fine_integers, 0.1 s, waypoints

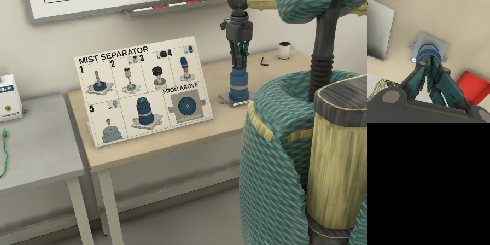R 676 -136 152, 1 0 -100, 12 -99 0, 6. Base. Camera -585 515 700, 83 -27 -49, -35 -94 -6
67632,-13630,15205,31323,1915,95,620,0,0,0

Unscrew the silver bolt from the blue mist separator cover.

67658,-13620,15278,30908,5513,101,0,-3,1,2
